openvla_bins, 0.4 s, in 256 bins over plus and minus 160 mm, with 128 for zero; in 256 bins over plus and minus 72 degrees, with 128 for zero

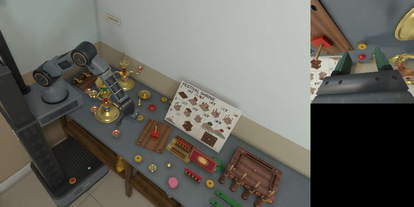R -150 84 1310, 7 44 90, -91 -35 24, 61. Base. Camera 1879, 9 -71 -70

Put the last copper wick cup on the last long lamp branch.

74 174 123 127 126 127 165 128 128 128
